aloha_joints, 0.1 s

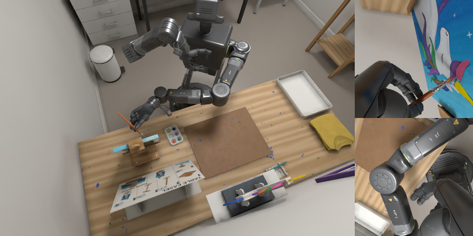R joints 117 15 -50 87 -55 99 -30, 337 72 460, -45 84 -30, 27 -19 -94, 72, tips 15 3 124, 24 90 126, 6 90 125, -10 41 66, -21 40 59. L joints 99 -2 -93 72 0 -56 -48, 697 -135 301, 88 11 47, -41 67 62, 4, tips 15 -36 124, 23 -56 125, 6 -56 125, -10 -43 56, -22 -42 51. Torso joints 199. Base. Camera 955 176 1145, -40 -16 -90, -35 94 -1
[1.733, -0.041, -1.621, 1.260, 0.002, -0.978, -0.836, 0.04, 0.015, -0.036, 0.124, 0.023, -0.056, 0.125, 0.006, -0.056, 0.125, -0.010, -0.043, 0.056, -0.022, -0.042, 0.051, 2.034, 0.258, -0.881, 1.511, -0.966, 1.728, -0.532, 0.75, 0.015, 0.003, 0.124, 0.024, 0.090, 0.126, 0.006, 0.090, 0.125, -0.010, 0.041, 0.066, -0.021, 0.040, 0.059, 0.199, 0.000, 0.000, 0.000]

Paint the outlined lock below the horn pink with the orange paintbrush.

[1.743, -0.035, -1.614, 1.264, 0.018, -0.975, -0.848, 0.00, 0.016, -0.046, 0.121, 0.023, -0.051, 0.124, 0.005, -0.052, 0.123, -0.010, -0.043, 0.056, -0.022, -0.042, 0.050, 2.034, 0.258, -0.881, 1.511, -0.966, 1.729, -0.532, 0.76, 0.015, 0.002, 0.124, 0.024, 0.090, 0.126, 0.006, 0.091, 0.125, -0.010, 0.041, 0.066, -0.021, 0.040, 0.059, 0.199, 0.000, 0.000, 0.000]
